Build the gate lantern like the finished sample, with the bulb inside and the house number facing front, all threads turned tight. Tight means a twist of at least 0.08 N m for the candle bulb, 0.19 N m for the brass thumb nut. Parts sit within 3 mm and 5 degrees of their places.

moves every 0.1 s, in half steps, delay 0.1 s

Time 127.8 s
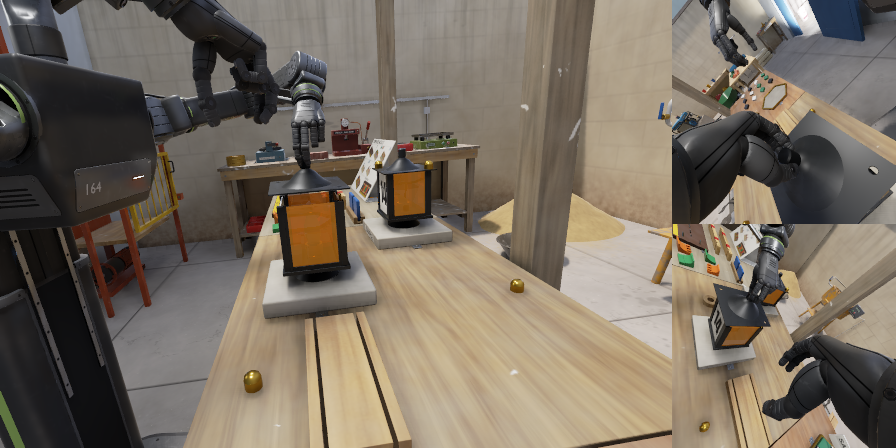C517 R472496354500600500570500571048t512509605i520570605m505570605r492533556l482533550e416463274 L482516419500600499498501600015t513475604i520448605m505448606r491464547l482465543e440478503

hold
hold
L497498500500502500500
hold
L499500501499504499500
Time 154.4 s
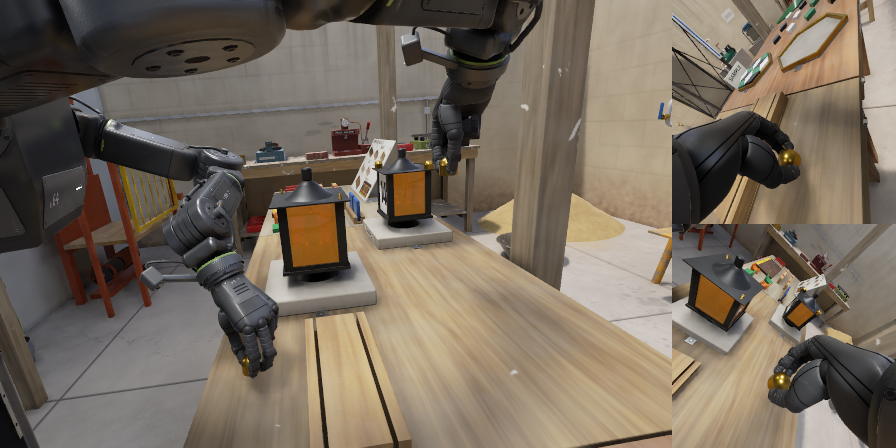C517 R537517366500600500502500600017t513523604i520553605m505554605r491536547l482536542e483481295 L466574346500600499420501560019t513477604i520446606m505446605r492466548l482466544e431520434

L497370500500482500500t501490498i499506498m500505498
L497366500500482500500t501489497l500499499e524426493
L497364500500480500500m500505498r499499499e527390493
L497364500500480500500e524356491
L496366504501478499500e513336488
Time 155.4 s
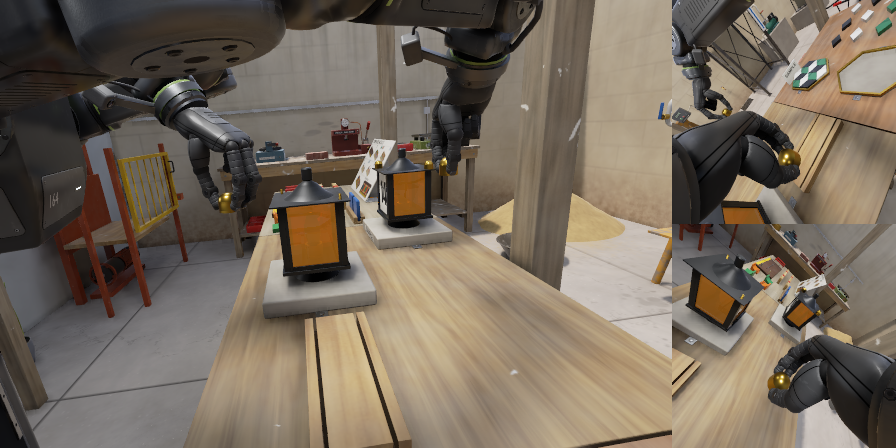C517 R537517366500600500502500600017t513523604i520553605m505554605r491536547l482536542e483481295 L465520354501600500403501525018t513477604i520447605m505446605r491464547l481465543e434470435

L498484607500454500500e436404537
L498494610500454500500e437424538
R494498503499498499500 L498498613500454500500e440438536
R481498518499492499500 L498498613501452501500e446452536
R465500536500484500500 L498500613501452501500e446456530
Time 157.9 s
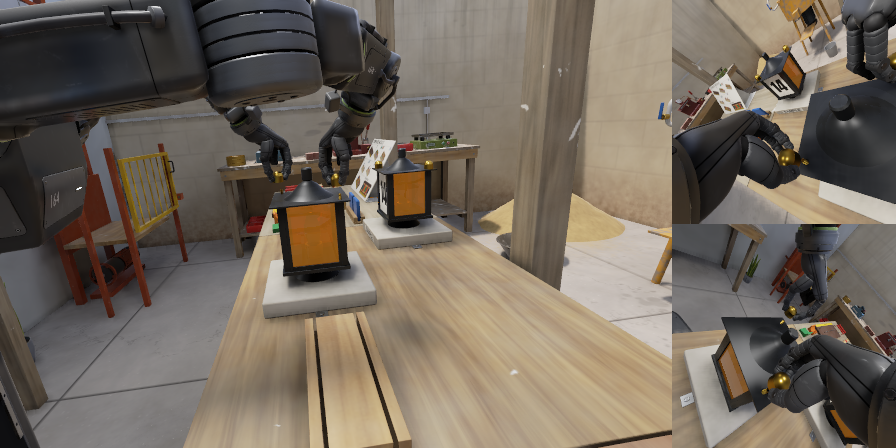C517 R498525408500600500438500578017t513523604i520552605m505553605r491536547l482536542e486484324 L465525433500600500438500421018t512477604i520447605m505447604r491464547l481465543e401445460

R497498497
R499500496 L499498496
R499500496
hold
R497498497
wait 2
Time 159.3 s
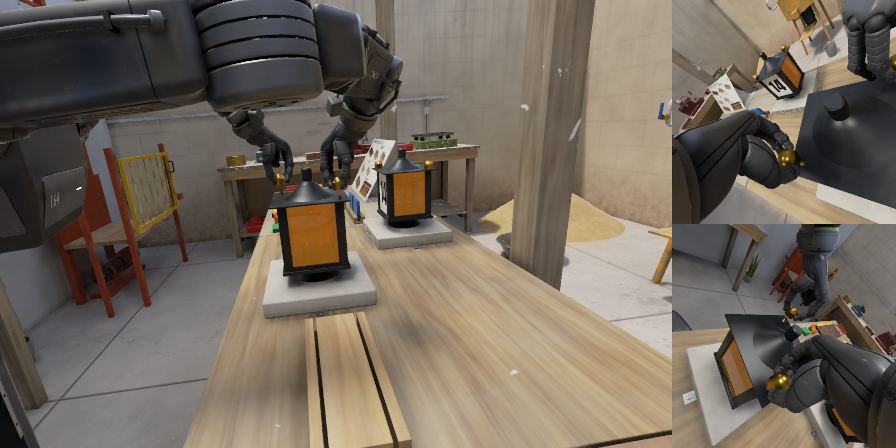C517 R498527407500600500438500578017t513523604i520552605m505553605r491536547l482536542e486485323 L466527432500600500438500421018t512477604i520447605m505447604r491464547l481465543e403446460

R497510497 L499512499
R496512499 L497512500
R497512500 L497512500
R497512500 L497512500
R497510500 L499510499
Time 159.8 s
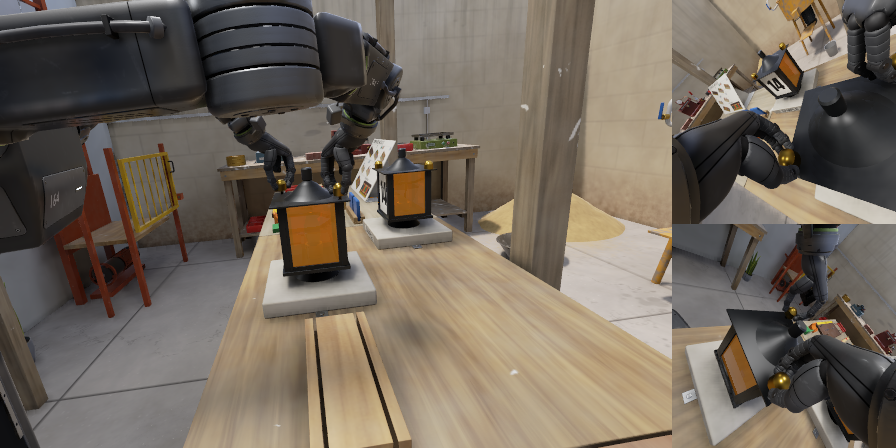C517 R498530407501600500438500579017t513523604i520552605m505554604r491536547l482536542e486487322 L466530432500600501438501421018t512477604i520447605m505447604r491464547l481465543e405447460

L497506500
R497498500 L497498500
R499498499 Lt502489497
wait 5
R499500499500498500500t500514496i498493498m501493498 L499500499499498499500t501485496i499507498m499506498
R499500499500502503500 L500500497497502500500m499507498
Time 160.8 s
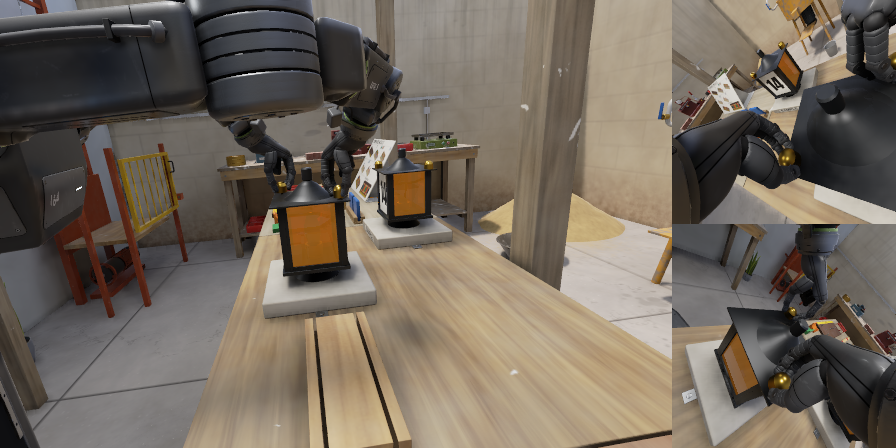C517 R498531407501600500438500579017t513524604i520552605m505554604r491536547l482536542e486487322 L466530432500600501438501421018t513477604i520447605m505447604r491464547l481465543e405448460

R499500499500528503500t500515496i498492498 L500500497497528500500t501484496i499508498
R499500499500558500500 L499500499500558500500t502484495
R499500499499592499500e498462441 L497500497500594500500e436554581
R499500499500616500500 L499500499500616500500e420578596
R499500499501626501500 L499500501499624499500e415588590
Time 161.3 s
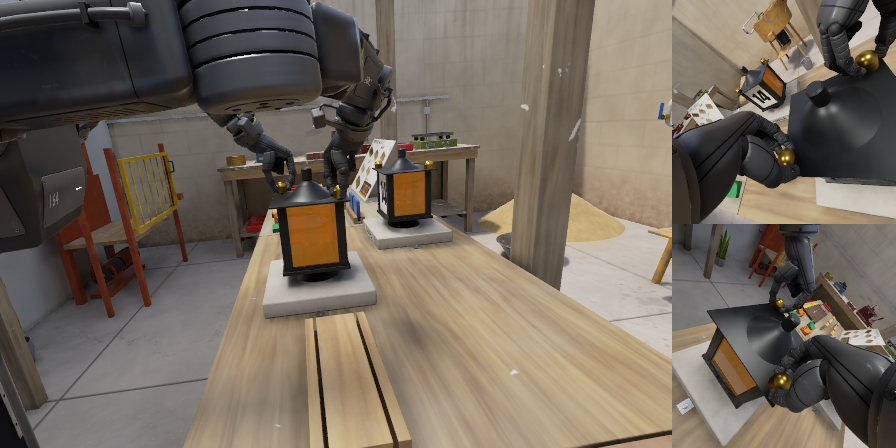C517 R498531407500600499464501593016t512524604i520552605m506554605r491536547l482536542e486485316 L466530432500600500418500443017t513476604i521447605m504447605r491464547l481465543e399451467

R499500499503624500500 L497500500499624499500
R499500499503618500500 L497500500500620497500
R497500497503616500500 L500500500500616497500t500486496m501509496e471554531
R499500496501618499500t503514496m499491497 L501500499500616497500e491584531
R500500497500622500500 L500500500499620499500
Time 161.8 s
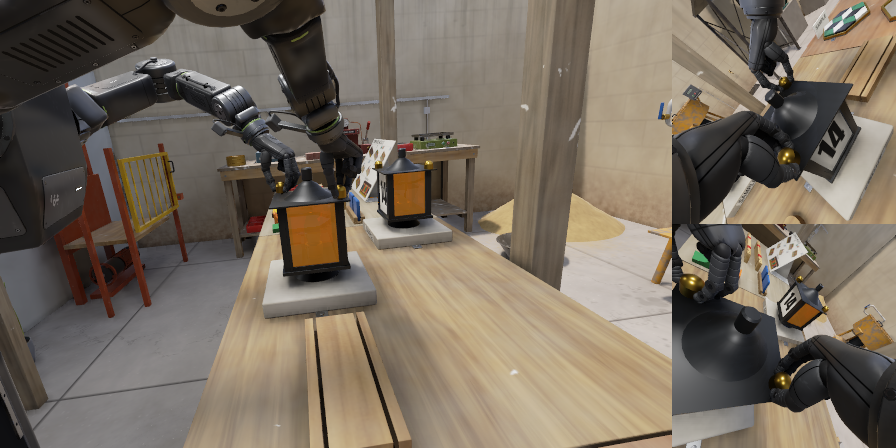C517 R498531407499600500554501584016t511525604i520552605m506555605r491536547l482536542e483467314 L466531432499600501406499533017t514476604i521447606m504447605r491464547l481465543e385465480

R499500499500620500500e481472590 L500500500496620499500
R497500497499608499500e470460598 L499498499496610499500
R497502497499584499500t501508498i499495498m500494498e463452588 L500500497496584499500t498492498i499505498m500505498
R497504497t500501500i500499500m500499500 L499504499t500499500i500501500m500501500
R497504497499508501500t500499500i500501500m500501500 L497506497500506500500t500501500i500499500m500499500
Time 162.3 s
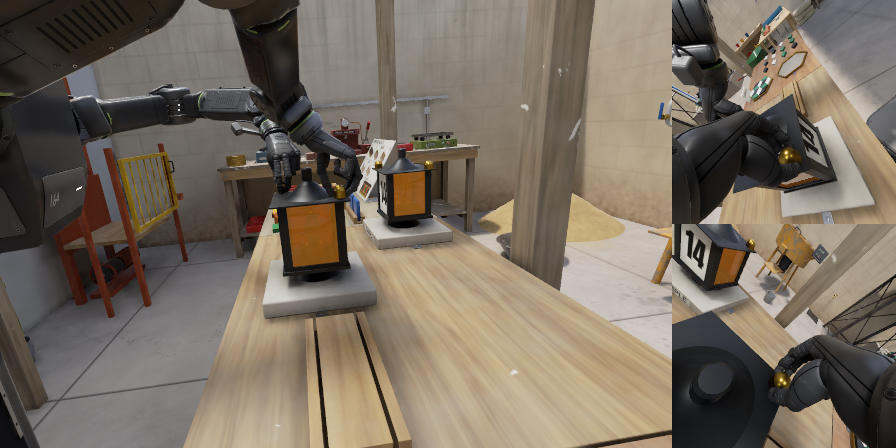C517 R498531408500600501599500516017t513524604i520553605m506555605r491536547l482536542e478459332 L466531432500600500462500592017t515476604i521446606m505447605r491464547l481465543e391480482

R497504497499470501500t500499500i500502500m500502500 L499506496501468501500t500502500i500499500m500498500
R497504497499436501500t500498500i500502500m500502500e512506455 L499504496501436501500t500502500i499498500m500498500
R497502497500406500500t500498500i500503500m500503500 L499498499501406501500t500503500i500498500m500497500
R497498497500386500500t500494500i500507500m500505500r500499502l500499502 L497498497500388500500t499505500i499493500m500495500r500500501l500501502
R499498496501380499500t500495500r500499503e520530420 L499500496499382499500t499504500i499493499r500501503
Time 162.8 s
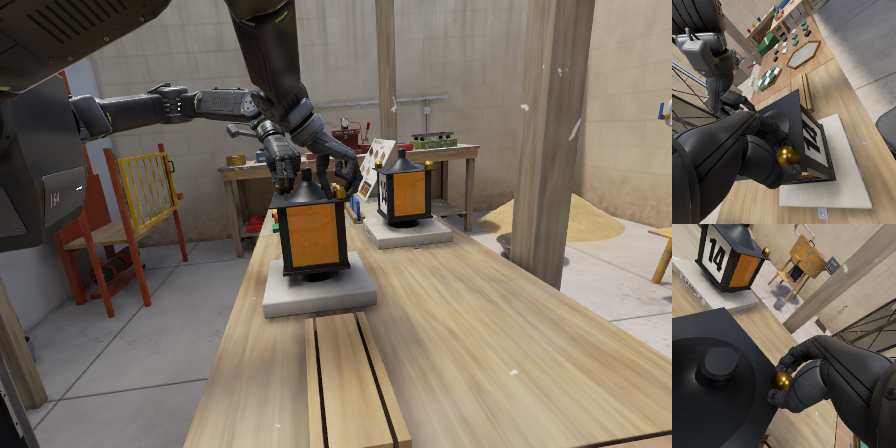C517 R498532408499600500595501533022t513522604i520555606m506557605r491536547l482536542e478458328 L466532432500600501445500584022t515478604i521444606m505444605r491464547l481465543e387477483

R501500496503380500500t500497500r500498506l501498505 L499500496499382499500i498493499r501503504l501502505e499462490
R503498497503384500500i500501500m499500500r500500504l500499502 L500498497499384499500t499501500m500498500r500501505l500500503
R501498501503386500500r500500503l501499504e532604461 L503496497499384499500l500500503
R501498501503384500500t500506500i500494500m500495500r500500504l500499504 L504496499500382497500t499495500i500502501m500504501r500500504l501501503
R503500497503376503500t500505500m500495500 L503498497500374497500e586458448
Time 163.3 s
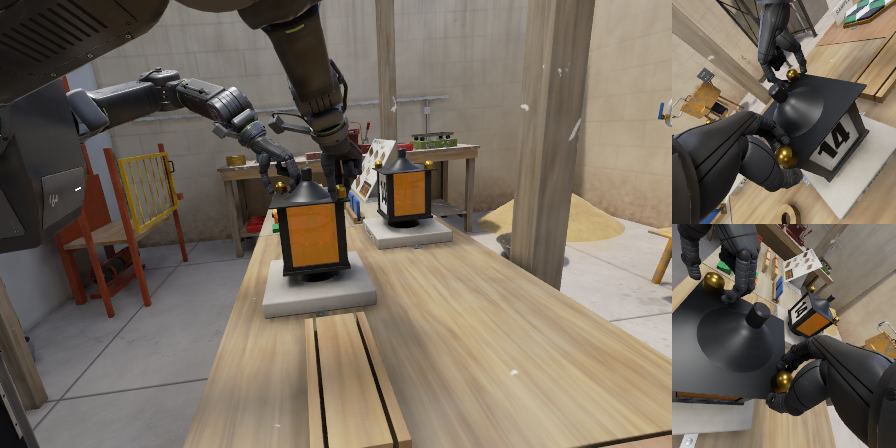C517 R498532407500600499533501595031t513517604i520562606m505561605r491534552l482534546e483469314 L465532432499600500400499510032t514482604i519436605m505439605r492466552l481466547e387469481

R499498496503378503500t500505500i500494500m500495500 L500498497501378499500i501504500e592430425
R496498499503390503500t500504500i500494500m500495500 L499498499501392499500t500496500i500505500m500505500e584414408
R494498500503436503500t500499500i500494500m500495500 L497498500503436500500t500501500i500505500m500505500e551420423
R496498501501500501500t499500500i500498500m500499500 L499498501503498500500i500505500m500505500
R496498499500560500500t500507498i499496498m500498498r500500499l501500499 L496498501501558501500i500505500m500499500
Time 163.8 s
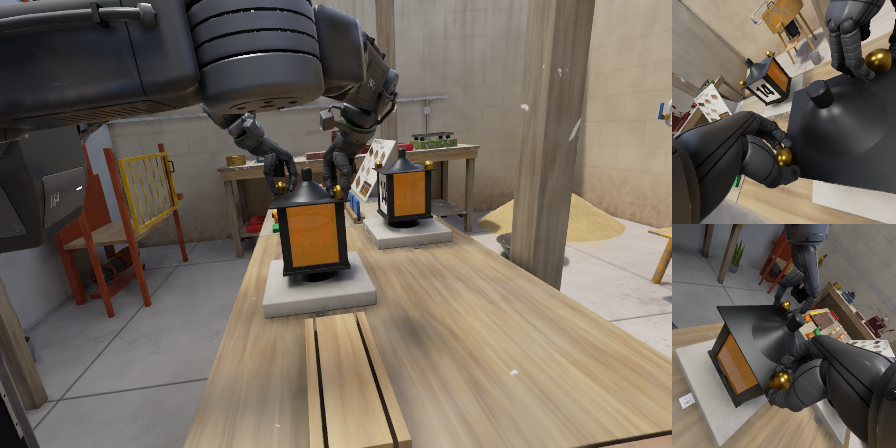C517 R499532407500600500445500584020t513522605i520555606m505554606r491534556l482533550e486486321 L466532432501600499431500427022t513478605i520442605m505445605r492467555l482468550e404455466

R497498497499602499500t501515496i498494497m500496497r500500497l501500498 L496498499500602500500i500505500m500499500e428534564
R497498497500622500500t503518495i498492497m500493497 L497498500500620500500i500505500e417556575
R497498500503626500500t504515496l501500498 L497498500500626500500t500498500i500501500m500502500e421564568
R497498500503622500500i499491498r500500498l501500498e481418507 L496500501499624499500t500492498i499503498m500505498r500500499l500500499
R496498499503616500500r500500498 L497500500499620499500t501486497i499506498m500508497r500500498l500500498e460548533
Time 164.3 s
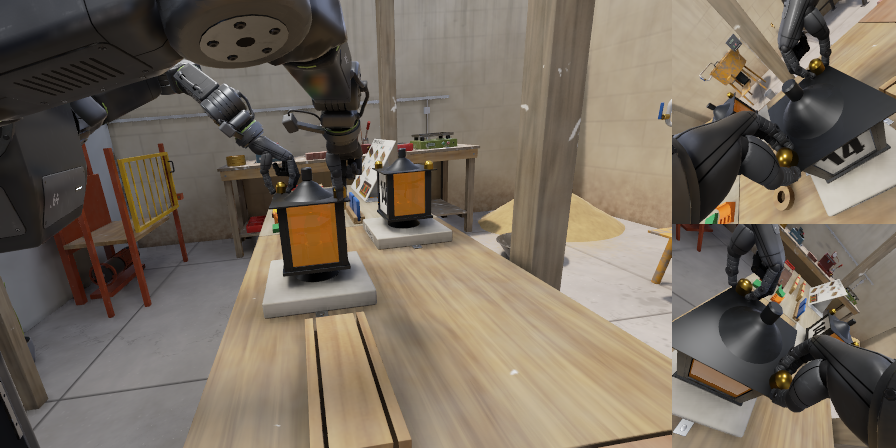C517 R499532407500600498503502600017t511524604i520554605m506554605r491534553l482533548e485474312 L466532432499600500402499478022t513479604i520447606m505444606r492467555l482468550e390461477

R497498500503616500500t504515495r500500498l500500498 L500500500499614496500t501484495i499509497m500509496r500500497e483568528
R497498500501620499500m499492497r500500498l500500498 L500498500499616496500t501486496l501500498
R497498500500624497500 L500498500497622497500t501485496r500500498l501499498
R497498500499614499500r500500498l500501498e479474593 L500498500496616499500i498509497m500508497r500500498
R497498500499598499500t504513497i498492498m500494498l500500499e467462593 L500498497496598499500t500487497i498508498m500507498
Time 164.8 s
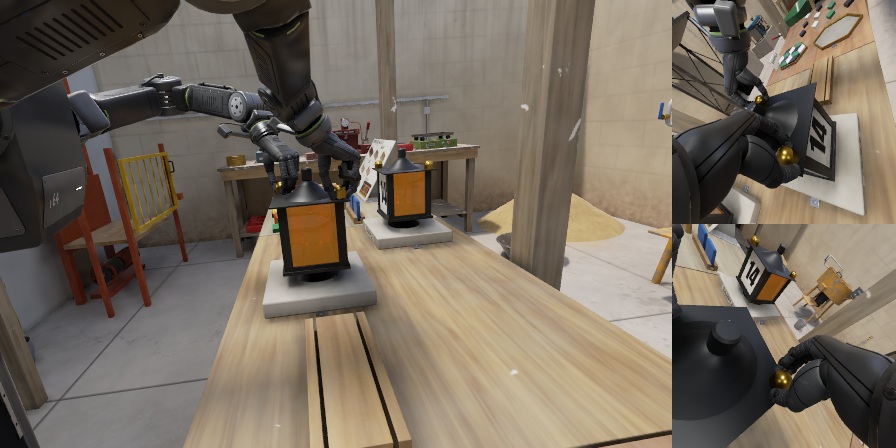C517 R498532407499600500586501551017t512524604i521554606m505554605r492534550l482533545e482464322 L466532432500600502430499571017t514476604i520446605m505447605r492467552l483467547e386474483

R497498500499544499500t501506499i499497499m500498499e474464553 L497498497497544500500t499495499i499504499m500503499r500500499
R496498499499482499500t500501500i500501500m500501500r500500501l500500501 L497498497499482501500t500501500i501500500m500499500r500500501l500501501
R497498497500426500500t500500499i501502500m500502500l500500501 L497498497500426500500t500501500i501499500m500498500
R497498497500394500500t500499500i501502500m500502500e520516423 L497498497500394500500t500502500i500498500m500498500
R497498497500382500500t500498500i500502500m500502500 L497498497500382500500t500502500i500498500m500498500
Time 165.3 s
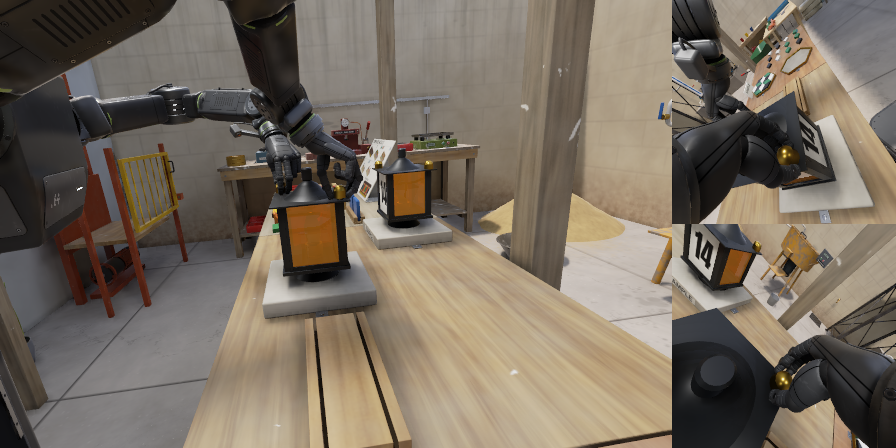C517 R498532407499600500595500533020t511523604i521555606m505555605r492534550l482533545e478459329 L466532432500600500446500584020t514478604i521445606m505445605r492467552l482467547e388478483

R497498497500380500500t500495500i500505500m500504500 L497500497500382500500t500505500i500495500m500496500e487452493
R499498499503382500500t501496500i499506500m500505500r500500502l500500501 L499500496499382499500t499504500i499494500m500494500r500500502l500500501
R501498501503382500500r500500503l500500503e526582452 L501498499499382499500
R504498501503382500500t501504501i499494500m501496500r500500505l500500505e532620472 L503498500500380497500t499495500i499503500m500503500r500500503l500500502
R504500499503376500500i500494500 L504498499500374497500i500505500
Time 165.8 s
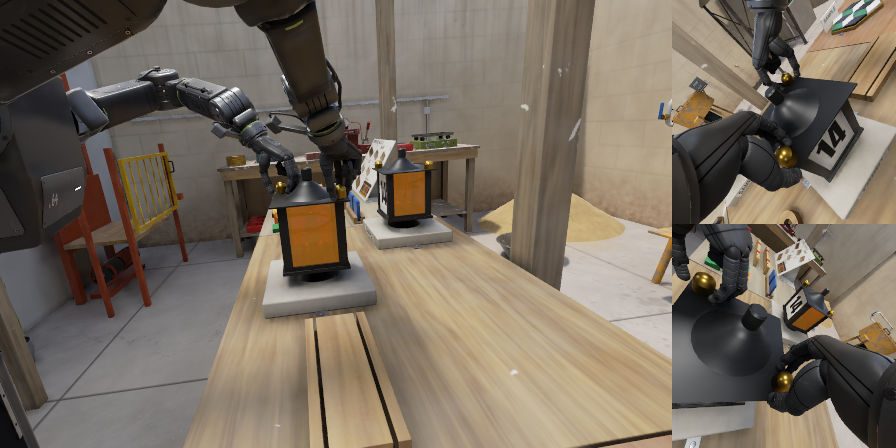C517 R498531407500600499532501595030t512519604i520561606m505561605r492534552l482533546e483467314 L465532432499600500400499509031t513482604i520439605m505439605r492467553l482468548e386469481

R501500496503374503500t501505500i500493500m500495500 L503498497501374499500m500505500e592446434
R497498497504384504500t500501500i500493500m500495500 L500498497501386499500t500495500i500505500m500505500e589422414
R493498498503406503500i500498500m500495500 L497498500503406500500t501500500i500505500m500505500e572418411
R493500498501442501500m500495500 L497498500503440500500i500505500m500505500
Rt500505499i499494498m500498499 L497498500i500506500m500500499
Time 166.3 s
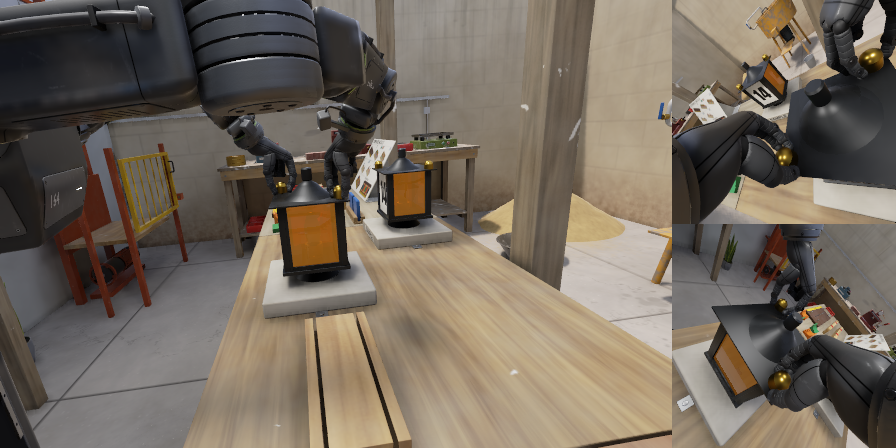C517 R499531407500600500447500585020t513522605i521555607m505555606r492534556l482533550e487487320 L466532432501600499430500429020t512478605i520446606m505445606r492467555l482468550e403456468

Rt501512497i499492498m500495498r500500498l501500498 Lt500492498i500502499m500503498
Rt502518495i498489497m499493496 Lt501485496i499503498m499506497r500499498l500499499
Rt501515496i499492498r500500497 Lt501483495i499505497m499508497r500500497l501500498
R499498499500506500500t501512497i499493498m500495498l501500498 L499498499500506500500t501487497i499505498m500507498e497492497
R499498499500532500500r500500498 L497498500500532500500m500507498r500500498l501500498e480488508
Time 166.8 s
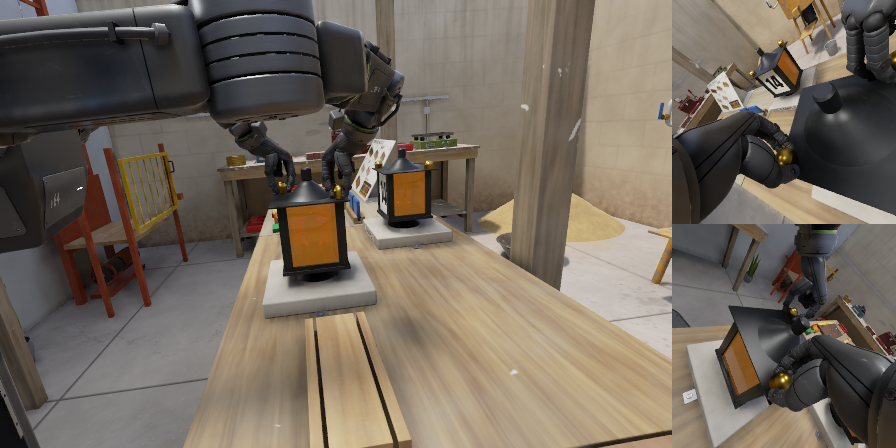C517 R498532407500600500437500578017t513523605i520552606m505554605r492534554l482533549e486488323 L466532432500600500439500421017t513476604i520447605m505446605r492466554l482467549e406454464

R499498499500562500500r500500498l500500498 L497498500500562500500r500500498l500500498
R499498499500596500500m500494498r500500498l500500498 L497498500500596500500t500487497r500500498e431532564
R499498499500618500500t502514496i498492497m499493497r500500498 L499498499500618500500t499486496i499506498r500500498l500500498e416560581
R499498499501626499500t502515495i498491497m499492496r500500498l500500498 L497498500499626499500t499485495i498507498m500508497r500500498e414572578
R497498497501624499500t503516495m499491496r500500498 L497500500499626499500t499484495i498508498r500500498l500499498e425560561
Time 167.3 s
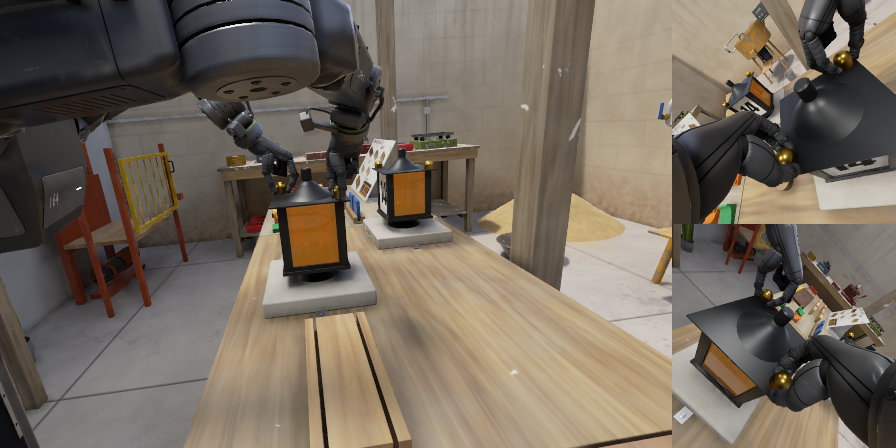C517 R498532407500600499485501599017t512524605i521552606m506554605r492533551l482533546e486481314 L466532432499600500408499461017t514476605i520448605m505446605r492467551l482467546e395457472

R497498497503618500500l500501498 L499500501499620499500r500499498
R497498497503616500500r500501498 L499498501500616497500m500509496e471550528
R499498499501618499500 L501498501499616496500t498485495l500499499e491582528
R499498499500622500500 L501498501497620497500
R497498500499620499500 L500498503496620499500r499499499
